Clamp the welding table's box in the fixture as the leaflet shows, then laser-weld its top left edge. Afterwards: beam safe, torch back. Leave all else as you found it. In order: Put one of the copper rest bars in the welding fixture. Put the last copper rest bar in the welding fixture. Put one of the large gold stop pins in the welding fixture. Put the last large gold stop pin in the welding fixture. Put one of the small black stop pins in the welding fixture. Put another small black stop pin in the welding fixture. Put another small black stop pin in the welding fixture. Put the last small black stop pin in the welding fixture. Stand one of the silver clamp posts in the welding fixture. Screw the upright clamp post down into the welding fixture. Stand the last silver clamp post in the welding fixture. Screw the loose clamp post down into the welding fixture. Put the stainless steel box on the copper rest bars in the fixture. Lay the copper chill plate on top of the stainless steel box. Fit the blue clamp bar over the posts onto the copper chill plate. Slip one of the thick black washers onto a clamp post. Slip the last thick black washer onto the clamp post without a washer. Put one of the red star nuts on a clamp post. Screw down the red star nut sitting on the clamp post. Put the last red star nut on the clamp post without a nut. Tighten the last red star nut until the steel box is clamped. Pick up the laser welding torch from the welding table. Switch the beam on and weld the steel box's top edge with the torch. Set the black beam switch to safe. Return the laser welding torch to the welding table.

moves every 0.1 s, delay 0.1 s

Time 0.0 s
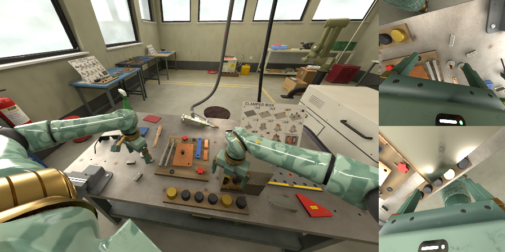C537 R538627324500600501583501445110e579554267 L439624350500600500416500555110e383558304 E533537

hold
R500491494500504500500
R500477485500510500500
R504465473500518500500 L500499499
R509458463500526500500
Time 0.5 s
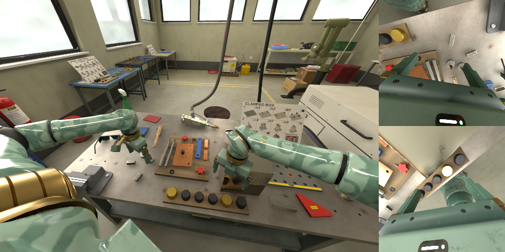C537 R538619318500600501575501434110e586548264 L439624350500600500416500555110e383558304 E533537

R517458455499531500500
R525464451499531500500
R531472448499528500500e544489462
R536479447499526500500e542494457
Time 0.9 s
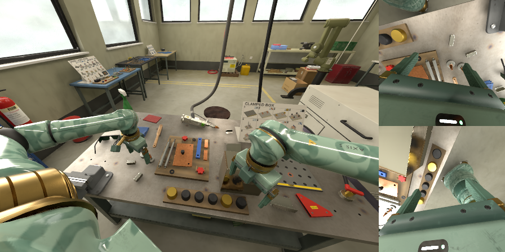C537 R548604298500600502540502408110e603540251 L439624350500600500416500555110e383558304 E533537

R539484447499524500500e540495451
R541488448499522500500e537496446 L500499500
R542492449498520500500e533499442
R544494449498519500500
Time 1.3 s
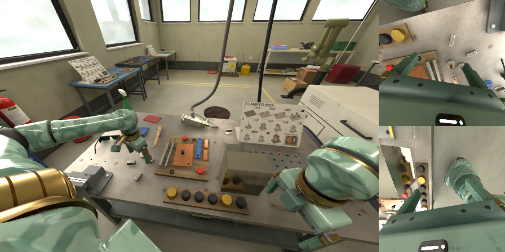C537 R565598277500600501508501400110e619539228 L439624350500600500416500555110e383558304 E533537

R545496450499520500500
R545497449499522500500
R544497450498523500500
R544497450498523500500
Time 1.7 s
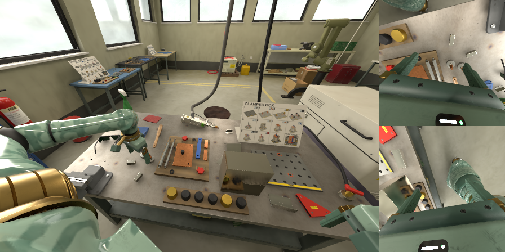C536 R584597256500600501478501403110e627540197 L439624350500600500416500555110e383558304 E533537

R545498450499523500500
R545498450499523499500
R545498449499524499500
R545498450499524500500
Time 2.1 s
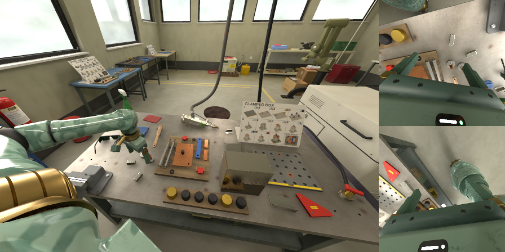C536 R602596235500600501447501416110e620544164 L439624350500600500416500555110e383558305 E533537

R545498451499523500500
R546498450498523500500
R543498453499522499500e472508463
R538498458499519499500e477508473
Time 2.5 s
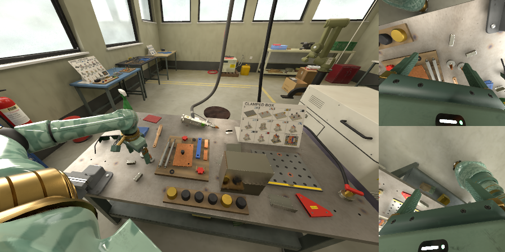C536 R621595215500600501422500437110e607547144 L439624350500600500416500555110e383558304 E533537

R526498471499513499500
R512499486499507500500
hold
hold
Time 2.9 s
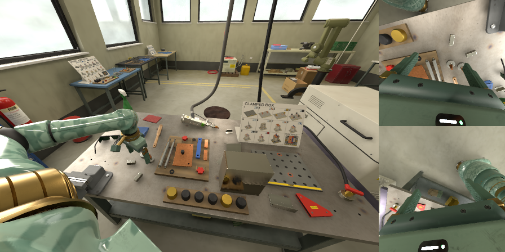C536 R628595208499600500415500448110e603549139 L439624350500600500416500555110e383558304 E533537

hold
hold
L500500502501499500500
L501501507503498500500
L501501511505497499500
